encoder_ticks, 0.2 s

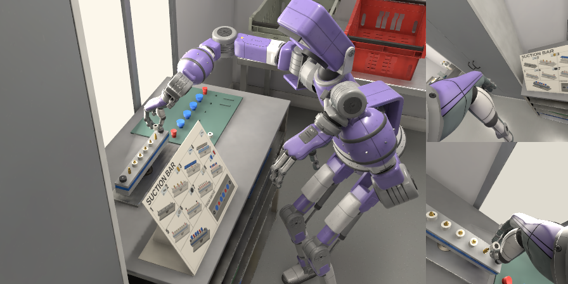R joints 123 52 -101 93 55 -79 89, 608 -316 928, -1 0 -100, 74 -67 -1, 12, tips 15 33 124, 24 61 125, 6 60 125, -11 43 56. L joints 113 70 -27 103 81 -114 23, 434 388 1221, 0 0 -100, -100 0 0, 96, tips 15 12 123, 21 -106 124, 4 -106 125, -13 -107 122. Torso joints 395. Base. Camera 953 1165 2033, -28 -73 -62, -93 36 0
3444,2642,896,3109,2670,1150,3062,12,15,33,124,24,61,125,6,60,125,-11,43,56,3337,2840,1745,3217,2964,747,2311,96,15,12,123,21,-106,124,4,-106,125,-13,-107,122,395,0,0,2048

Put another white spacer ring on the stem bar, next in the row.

3440,2631,876,3095,2664,1170,3075,0,15,43,121,23,57,124,6,56,124,-10,43,56,3333,2842,1746,3219,2966,749,2312,96,15,12,123,21,-106,124,4,-106,125,-13,-107,122,396,0,0,2048
